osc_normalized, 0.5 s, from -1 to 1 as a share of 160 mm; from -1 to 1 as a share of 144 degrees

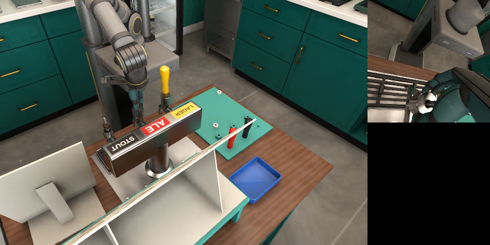R 417 -184 205, 25 -18 -95, -77 56 -31, 34, tips 12 15 105, 21 62 105, 5 63 105. Base. Camera 968 -458 747, -54 46 -71, 63 77 2

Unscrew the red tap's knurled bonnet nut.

[0.009, 0.004, 0.003, 0.003, -0.001, -0.405, -0.14, -0.005, -0.035, 0.001, -0.003, 0.046, 0.002, 0.000, 0.041, 0.001, 0.000, 0.000, 0.000]
